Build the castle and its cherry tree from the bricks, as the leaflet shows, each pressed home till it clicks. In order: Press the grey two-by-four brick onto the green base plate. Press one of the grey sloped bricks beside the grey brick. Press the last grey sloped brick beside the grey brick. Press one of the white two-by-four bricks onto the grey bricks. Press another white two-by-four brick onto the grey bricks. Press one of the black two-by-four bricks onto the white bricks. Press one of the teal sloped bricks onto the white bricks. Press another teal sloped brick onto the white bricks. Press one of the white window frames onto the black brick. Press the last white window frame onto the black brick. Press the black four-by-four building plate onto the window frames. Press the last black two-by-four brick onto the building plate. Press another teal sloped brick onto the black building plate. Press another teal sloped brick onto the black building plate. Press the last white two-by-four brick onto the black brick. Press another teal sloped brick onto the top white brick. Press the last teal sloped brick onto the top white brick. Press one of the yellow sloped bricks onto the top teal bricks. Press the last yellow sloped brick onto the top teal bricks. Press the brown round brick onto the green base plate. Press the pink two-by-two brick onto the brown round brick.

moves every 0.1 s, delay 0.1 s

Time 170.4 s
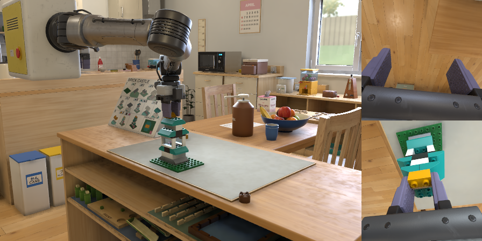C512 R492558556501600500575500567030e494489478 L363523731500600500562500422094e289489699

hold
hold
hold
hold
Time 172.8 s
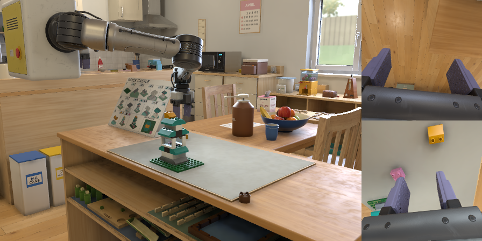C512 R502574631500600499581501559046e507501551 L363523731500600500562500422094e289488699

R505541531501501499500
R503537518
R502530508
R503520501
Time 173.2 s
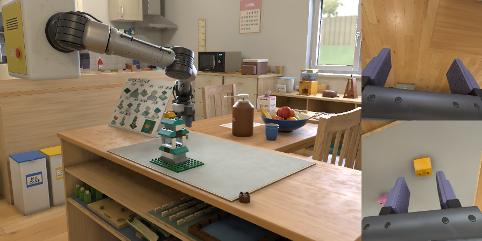C512 R503590642500600500582500558046e500511566 L363523732500600500562500422094e289488699

R502511500
hold
R500501500500500500500
hold
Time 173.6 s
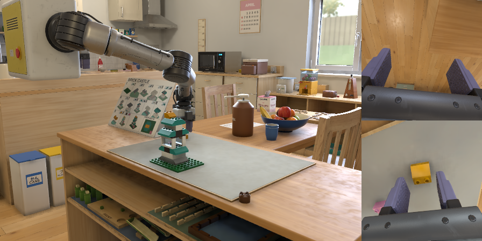C512 R504594642500600500582500558046e498514568 L363523731500600500562500422094e289488699

hold
R501503499
R501506499
R501511499
R500514500500500500472
R500513500
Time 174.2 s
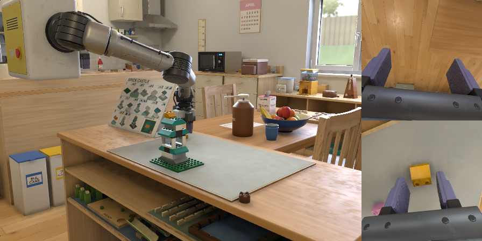C512 R504596642500600500582500558046e497516568 L363523731500600500562500422094e289488699

R499509500
hold
hold
hold
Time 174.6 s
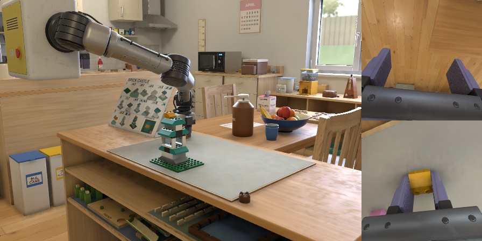C512 R504600642500600500582500558031e496518569 L363523731500600500562500422094e289488699

hold
R500493500
R500485500
R501470497
R500460492
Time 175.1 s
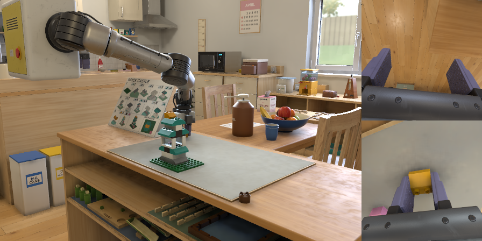C512 R504597642500600500582500558030e497516568 L363523731500600500562500422094e289488699

R499453483500499500500
R498455474500498501500
R498459464500498501500e519470461
R497465458499498500500e516473457
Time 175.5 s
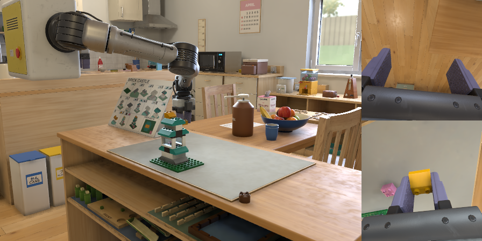C512 R503580636500600500581499559030e504506558 L363523731500600500562500422094e289488699

R497470454499498500500
R496474452
R496476450500499501500
R497478449499498501500
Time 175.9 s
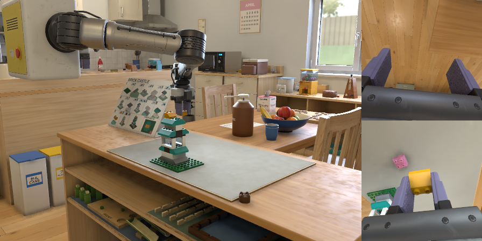C512 R502566618501600500579499561030e509496540 L363523731500600500562500422094e289489699

R497481449499498501500
R496482448
R496484447500498500500
R496485446
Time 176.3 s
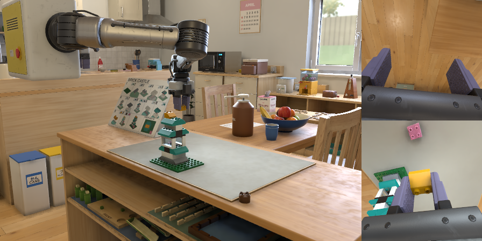C512 R501558597500600500578500562030e509491518 L363523731500600500562500422094e289489699

R497487446499498500500
R496488447e482489446
R496489447500498501500
R496490447500498501500
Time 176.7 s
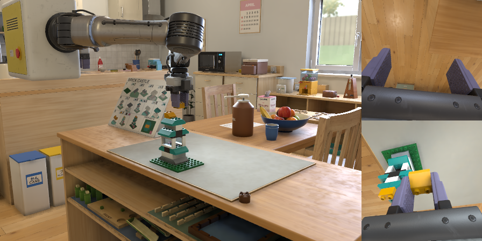C512 R499552575500600500576500564030e503488495 L363523731500600500562500422094e289489699

R497494450499498500500
R497498457499498500500
R498503470
R499507484
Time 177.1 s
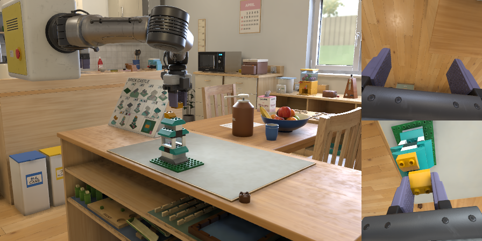C512 R498549555500600500574500567030e492487475 L363523731500600500562500422094e289489699

R500506494
hold
hold
hold
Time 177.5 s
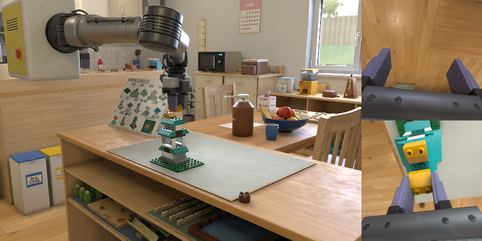C512 R497551550500600500574500567030e489487471 L363523731500600500562500422094e289489699

R500503500
R500507500
R499511500
R499513501
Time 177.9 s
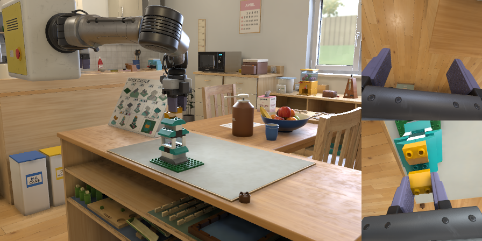C512 R497553550500600500574500567030e489487471 L363523731500600500562500422094e289489699

R499512500
R500508500
R501504499
R501502499
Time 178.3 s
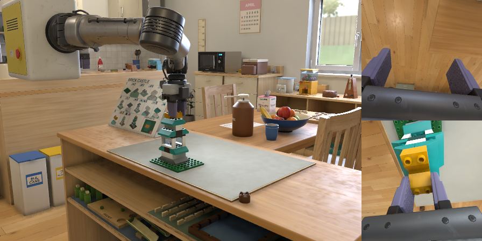C512 R497557550500600500574500567030e490488472 L363523731500600500562500422094e289489699

R500501500
R500501501
R499501502
R498501501
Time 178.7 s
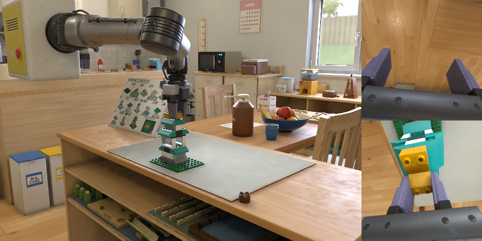C512 R497557550500600500574500567030e490488472 L363523731500600500562500422094e289489699

R498501500
R498501498
R499503498
R499506499
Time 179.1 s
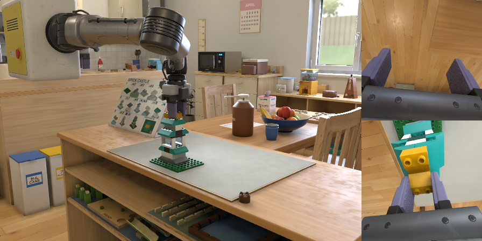C512 R497558550500600500574500567030e490488472 L363523731500600500562500422094e289489699

R499508500
R498509500
R498507500
hold
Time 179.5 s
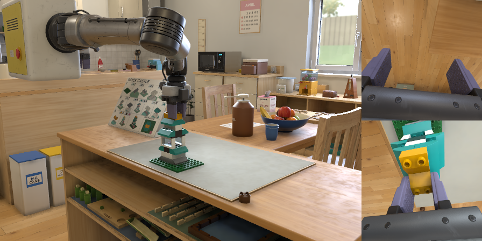C512 R497558550500600500574500567030e490489472 L363523731500600500562500422094e289489699

hold
R499504500
R500501500500500500511
R500500500
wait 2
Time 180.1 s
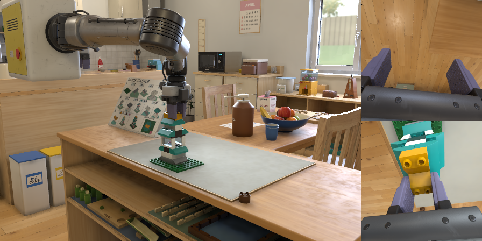C512 R497558550500600500574500567030e490489472 L363523731500600500562500422094e289489699

hold
hold
R501499500
R501493499
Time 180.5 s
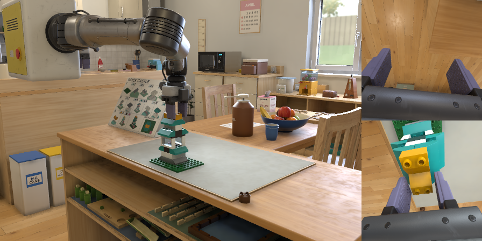C512 R497558550500600500574500567041e490489472 L363523731500600500562500422094e289489699

R502487497500502500500
R506484491499512500500
R511487485499523499505
R515493477498531499500
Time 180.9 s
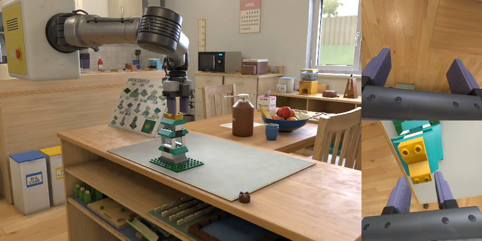C512 R499553548500600499581500558041e488488470 L363523731500600500562500422094e289489699

R519498470498534499500
R523503464497535499500
R525506461497535500500
R527510458497534500500
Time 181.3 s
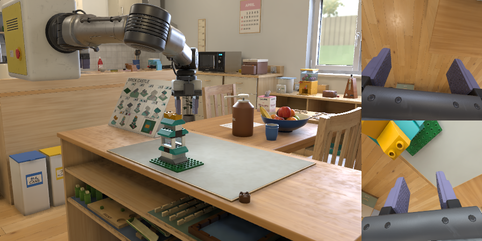C512 R507553535500600496599500514046e481487463 L363523731500600500562500422094e289489699

R529512456498534500500
R529514455498534500500
R529515456498533500500
R529517456497532501500
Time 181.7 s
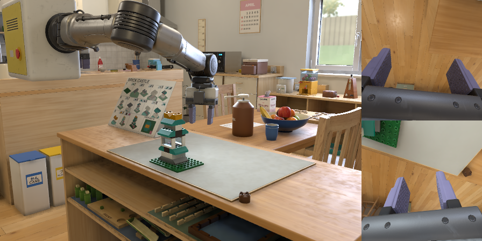C512 R519558517497600494594501466046e475486458 L363523731500600500562500422094e289489699

R529518456497532501500
R529520457498531501500
R528521457498531501500
R527523458498532501500
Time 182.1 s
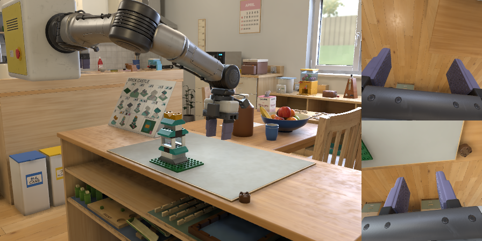C512 R531566499492599493569501428046e474486457 L363523731500600500562500422094e289489699

R526525459498533501500
R526528461499533502500
R525531464499533502500e523509521
R521535470499530502500e525511526
